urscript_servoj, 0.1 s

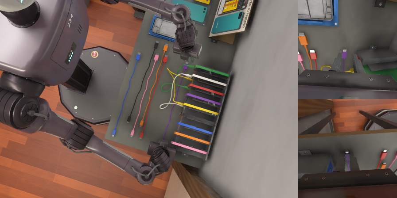R joints 20 7 11 57 -67 -70 140, 500 -215 15, -1 27 -96, -100 -4 0, 12. L joints 5 11 -3 87 -56 -68 148, 491 181 60, 22 -13 -97, 97 0 23, 28. Torso joints 899. Base. Camera 429 -171 1334, -4 10 -99, 95 31 0
servoj([0.3405, 0.1245, 0.1997, 1.0027, -1.1701, -1.2244, 2.4369]) # right
rq_move(227) # right
servoj([0.0857, 0.1887, -0.0536, 1.5165, -0.9688, -1.1879, 2.5881]) # left
rq_move(190) # left
set_torso([0.899])
set_base([0.000, 0.000, 0.0000])

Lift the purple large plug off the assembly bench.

servoj([0.3363, 0.1217, 0.2052, 1.0112, -1.1786, -1.2295, 2.4428]) # right
rq_move(255) # right
set_base([0.000, 0.000, -0.0002])
